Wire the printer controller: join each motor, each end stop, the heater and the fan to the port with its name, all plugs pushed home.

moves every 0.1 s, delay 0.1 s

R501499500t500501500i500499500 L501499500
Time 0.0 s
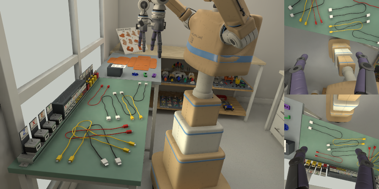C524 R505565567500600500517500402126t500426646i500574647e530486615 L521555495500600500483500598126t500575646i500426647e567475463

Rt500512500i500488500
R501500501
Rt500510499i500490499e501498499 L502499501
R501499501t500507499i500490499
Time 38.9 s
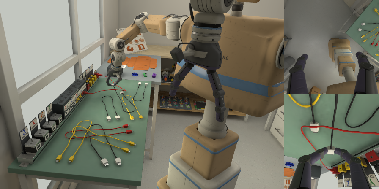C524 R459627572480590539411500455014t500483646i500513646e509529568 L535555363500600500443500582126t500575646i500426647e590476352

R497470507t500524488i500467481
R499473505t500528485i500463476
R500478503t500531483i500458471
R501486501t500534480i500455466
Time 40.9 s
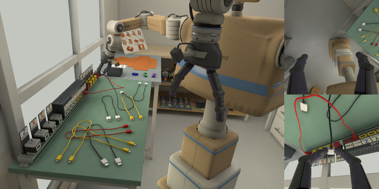C524 R444606551462590521452501412013t500483645i500513646e509527568 L535555363500600500443500582126t500575646i500426647e590476352

R482505447499470500500
R484507446499474500500t500521491i500472485
R485510446500482501500t500524488i500467480
R486511446500490501500t500520491i500472485
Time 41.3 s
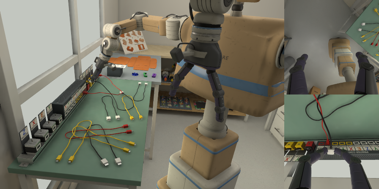C524 R437610527456590506488501401014t500483646i500513646e500529562 L535555363500600500443500582126t500575646i500426647e590475352

R487514445
R488516446499499500500t500518492i500474487
R490519447
R492522449t500521491i500472485e469512456
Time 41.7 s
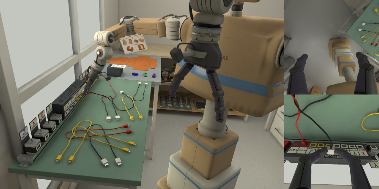C524 R432618503456590504492500400014t500483646i500513646e484535545 L535555363500600500443500582126t500575646i500426647e591475352

R495525454t500524488i500467480
R497526461t500528486i500462476
R501523473t500531483i500458471
R502516484t500534479i500455465
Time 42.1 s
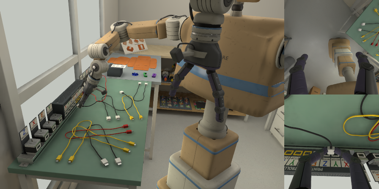C524 R430630487456590504491500400013t500483646i500513646e477541530 L535555363500600500443500582126t500575646i500426647e591475352

R503507494t500534480i500455466
Rt500528485i500461474
Rt500522489i500468481
R501498500t500517493i500474487
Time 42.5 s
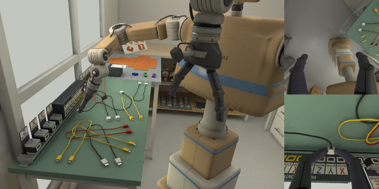C524 R431632485456590504492500400013t500483645i500513646e477542528 L535555363500600500443500582126t500575646i500426647e591475352

hold
hold
hold
R494497500501500501500
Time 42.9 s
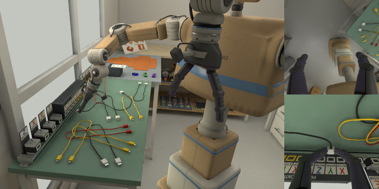C524 R431632485456590504492500400014t500482646i500513646e477542528 L535555363500600500443500582126t500575646i500426647e591475352

R486496500
R485496500500500501500
R487497500
R492497500
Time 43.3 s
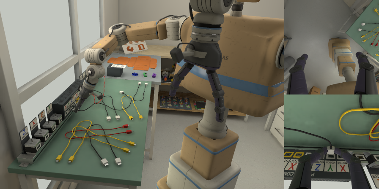C524 R424632485455589504492500400014t500482646i500513646e476542526 L535555363500600500443500582126t500575646i500426647e591475352

R496497501
R498498501
R499498500
R499499500
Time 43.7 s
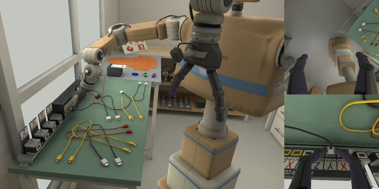C524 R422631485455589504492500400014t500482646i500513646e476542526 L535555363500600500443500582126t500575646i500426647e591475352

R498498500
R498498501
R497498501t500523490i500469483
R495499501t500526487i500465478
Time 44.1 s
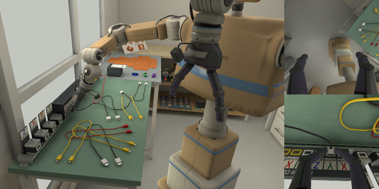C524 R422631486456589504492500400014t500483646i500513646e476542525 L535555363500600500443500582126t500575646i500426647e590475352

R494499501t500530484i500460473
R493498502t500533481i500457468
R491498502t500536478i500453464
R489498502t500537477i500452461
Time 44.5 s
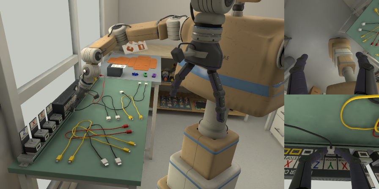C524 R420631486456590504492500400013t500484645i500513645e476542524 L536555363500600500443500582126t500575646i500426647e590475352

R491498502
R491497502t500537476
hold
hold
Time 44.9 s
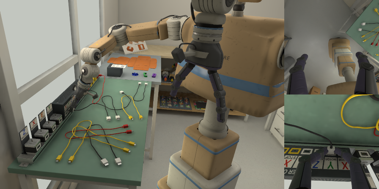C524 R420632486456590504492501400013t500484645i500513645e475543524 L536555363500600500443500582126t500575646i500426647e590476352

R496498501500500501500t500529484i500460474
R500498500500500500500t500510496i500484494
R501498501t500499500i500501500
Rt500497500i500503500
R502494501t500497500i500503500
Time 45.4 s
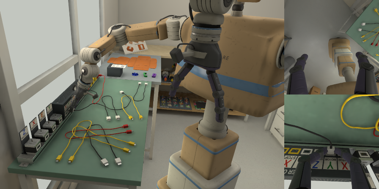C524 R420632486457590504492501400017t500482645i500515646e475542524 L535555363500600500443500582126t500575646i500426647e590475352

R506490501500498500500
R514483500500491500500t500501500
R521478501500483500500t500501500i500503500
R531479502500473500500t500499500i500504500
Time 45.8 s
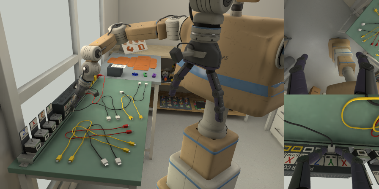C524 R423627486456590500501501400020t500480645i500517646e477539532 L535555363500600500443500582126t500575646i500426647e591475352

R540484502500466500500t500498501i500504501
R545488503500462500500
R546492503500462500500
R545496503499462499500
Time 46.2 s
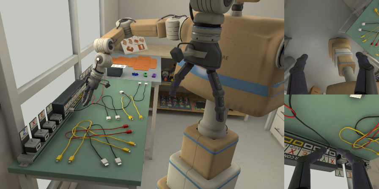C524 R439621488461590480548501412026t500479646i500521647e488534550 L535555363500600500443500582126t500575646i500426647e591475352

R546498502499461499500
R546500502499460500500t500499500
R546501503500461500500
R546502503500461499500
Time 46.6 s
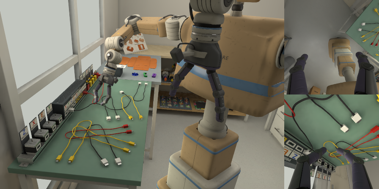C524 R459621489478590462588501452027t500478646i500521647e497531560 L535555363500600500443500582126t500575646i500426647e590475352

R545504502500461499500
R544506502500462499500
R543508502500462499500
R542512502499462499500
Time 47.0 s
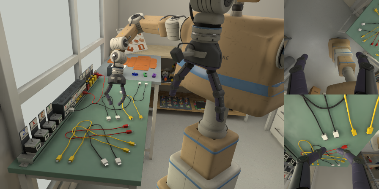C524 R478624491503590457600500507027t500478646i500521647e499531561 L535555363500600500443500582126t500575646i500426647e590475352

R536514501499465500500
R526513501500473500500
R516510501501483500500
R508504500500492500500
